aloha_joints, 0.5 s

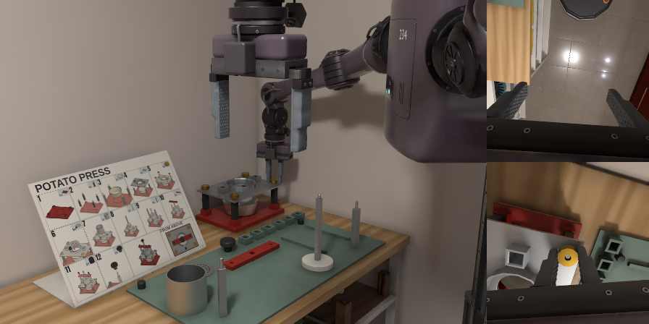R joints 37 70 -46 29 -73 -1 -26, 323 -716 121, 0 1 -100, -93 38 0, 26. L joints 167 51 -143 123 -82 41 -165, 377 278 483, 0 0 -100, -78 62 0, 110. Torso joints 926. Base. Camera 377 899 615, 3 -97 -26, -100 -3 -1
[2.912, 0.890, -2.503, 2.144, -1.424, 0.719, -2.882, 1.00, 0.645, 1.222, -0.804, 0.498, -1.268, -0.012, -0.458, 0.24, 0.926, 0.000, 0.000, 0.000]

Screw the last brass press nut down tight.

[2.912, 0.889, -2.502, 2.144, -1.424, 0.720, -2.881, 1.00, 0.520, 1.207, -0.547, 0.514, -1.289, -0.147, 0.538, 0.18, 0.926, 0.000, 0.000, 0.000]
